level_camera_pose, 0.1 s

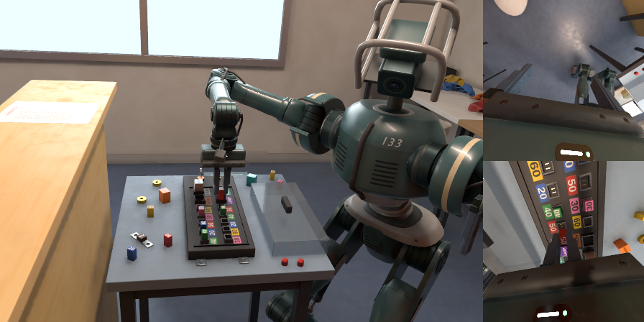R -20 527 982, 0 100 0, -98 0 -17, 13. L 411 359 483, 0 100 0, -66 0 75, 110. Base. Camera 620, 3 41 91, 100 -6 0
R495632495500600500402500483013 L603590371500600500434500575110 B500500500

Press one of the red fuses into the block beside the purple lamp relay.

R496635495500600499401500484000
